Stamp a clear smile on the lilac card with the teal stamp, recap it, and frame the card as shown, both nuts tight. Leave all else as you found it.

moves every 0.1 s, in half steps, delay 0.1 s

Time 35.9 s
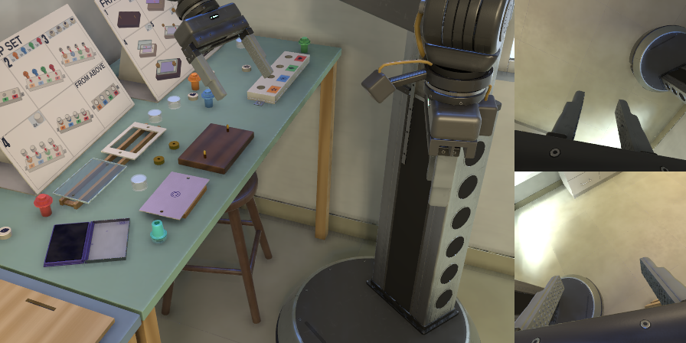C535 R492614472553571453434500425103e434568563 L550610395500600500518500598040e605515384

R441604536513424529500e518456413
R436602534509420533500e528456406
R432602535506418536500e535464402
R432602533501418537500e539482407
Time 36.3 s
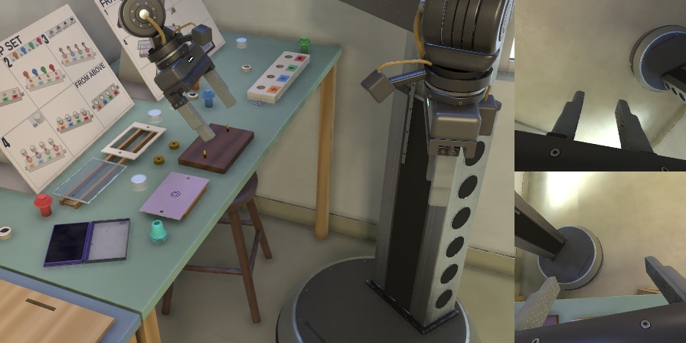C535 R480634479554584488478500402107e437561548 L550610395500600500518500598040e605515384

R428602531497418535500e539492415
R428602528493420534500e537502436
R428602525489422532500
R430602524485424531500
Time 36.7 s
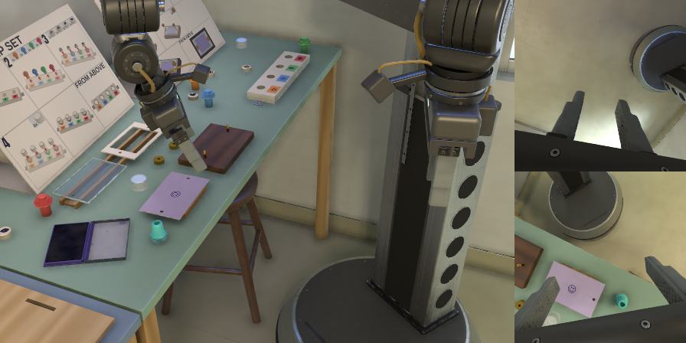C535 R467654485534593511532499405107e444559533 L550610395500600500518500598040e605515384

R430602521482426528500
R436596519479430522500e498550513
R443586515478434520500e492550524
R457566510477438516500e484544539
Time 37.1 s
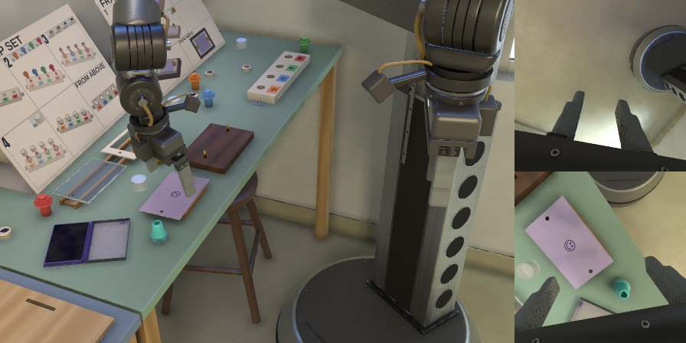C535 R453673489512599512573500432107e447566530 L550610395500600500518500598040e605515384

R472542505477442513500e481528539
R487520501484462509500e486512529
hold
hold
